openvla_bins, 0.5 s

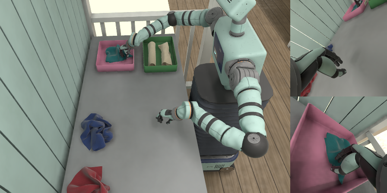R -141 -277 1586, 2 64 77, -80 -45 40, 21, tips 12 22 104, 18 56 106, 3 56 105. L 98 125 1155, -6 62 78, 91 35 -20, 18, tips 13 -24 104, 18 -54 105, 4 -55 105. Base. Camera 1067, -2 -65 -76

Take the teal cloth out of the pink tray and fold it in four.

128 132 134 128 128 128 65 128 128 128 128 128 128 128 128 128 128 128 128 128 128 128 57 128 128 128 128 128 128 128 128 128 128 128 128
